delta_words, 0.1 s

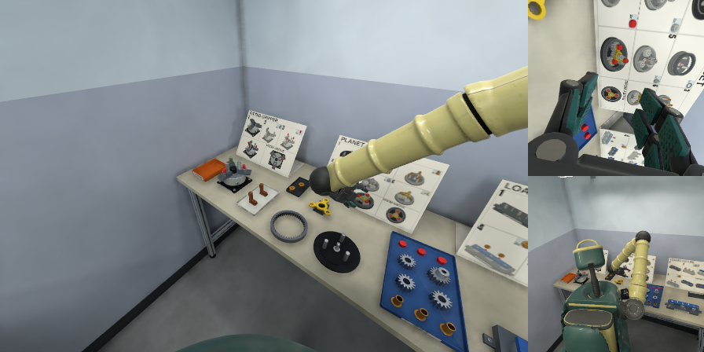R 341 482 527, 71 59 38, 51 -81 29, 57. Head 23 37. Camera 656, 0 60 80, 100 0 0

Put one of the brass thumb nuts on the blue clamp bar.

R left 8 down 3 away 16 ccw 2 tipleft 4
